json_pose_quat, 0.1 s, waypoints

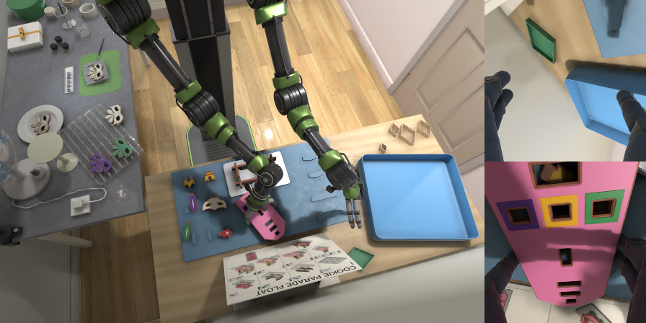R 671 79 41, 19 8 -98, -43 90 0, 109, tips 0 -63 146, 12 63 147, -12 63 147. L 767 421 149, 62 25 -74, -72 55 -42, 126, tips 0 72 145, 12 -71 147, -12 -71 146. Base. Camera 904 -37 1172, -38 8 -92, 23 97 -1
{"right": {"position": [0.671, 0.079, 0.041], "rotation": [0.100, -0.218, 0.971, 0.020], "gripper": 0.109, "thumb": [0.000, -0.063, 0.146], "index": [0.012, 0.063, 0.147], "middle": [-0.012, 0.063, 0.147]}, "left": {"position": [0.767, 0.421, 0.149], "rotation": [0.353, -0.473, 0.805, -0.054], "gripper": 0.126, "thumb": [0.000, 0.072, 0.145], "index": [0.012, -0.071, 0.147], "middle": [-0.012, -0.071, 0.146]}, "base": [0.000, 0.000, 0.000]}

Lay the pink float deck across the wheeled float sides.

{"right": {"position": [0.671, 0.079, 0.038], "rotation": [0.095, -0.218, 0.971, 0.019], "gripper": 0.094, "thumb": [0.000, -0.059, 0.147], "index": [0.012, 0.058, 0.148], "middle": [-0.012, 0.060, 0.148]}, "left": {"gripper": 0.125, "index": [0.012, -0.070, 0.146]}, "base": [0.000, 0.000, 0.001]}
